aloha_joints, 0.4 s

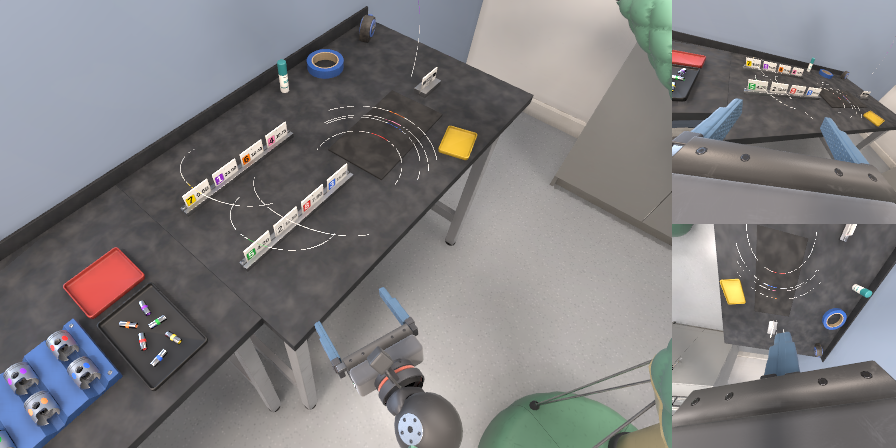R joints 130 73 -108 91 90 -114 110, 683 -685 395, -2 -19 -98, 99 -10 0, 0. L joints 60 38 -70 127 24 -37 -129, 691 -96 155, 56 -80 -21, -81 -59 8, 110. Torso joints 561. Camera 675 193 826, 9 -56 -82, -99 -14 -1
[1.046, 0.671, -1.223, 2.209, 0.410, -0.646, -2.245, 1.00, 2.270, 1.276, -1.880, 1.582, 1.580, -1.997, 1.913, 0.00, 0.561]

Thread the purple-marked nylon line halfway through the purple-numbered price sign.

[1.046, 0.671, -1.223, 2.212, 0.410, -0.649, -2.244, 1.00, 2.195, 1.107, -1.901, 1.391, 1.541, -1.894, 1.749, 0.00, 0.561]
